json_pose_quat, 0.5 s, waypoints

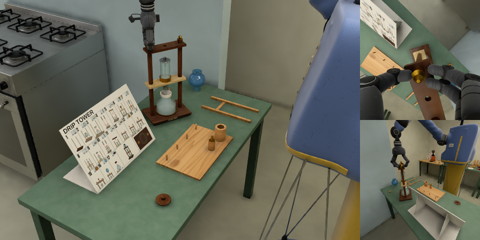R 900 -216 394, -1 0 -100, 57 -82 0, 28, tips 0 -26 159, 15 25 160, -15 24 160. Base. Camera 11 1191 1136, 38 -73 -57, -89 -46 0
{"arm": {"position": [0.900, -0.216, 0.394], "rotation": [0.000, -0.954, -0.301, 0.004], "gripper": 0.028, "thumb": [0.000, -0.026, 0.159], "index": [0.015, 0.025, 0.160], "middle": [-0.015, 0.024, 0.160]}, "base": [0.000, 0.000, 0.000]}

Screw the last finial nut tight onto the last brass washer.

{"arm": {"position": [0.900, -0.214, 0.393], "rotation": [0.000, -0.954, -0.299, 0.004], "gripper": 0.020, "thumb": [0.000, -0.027, 0.159], "index": [0.015, 0.016, 0.160], "middle": [-0.015, 0.016, 0.160]}}
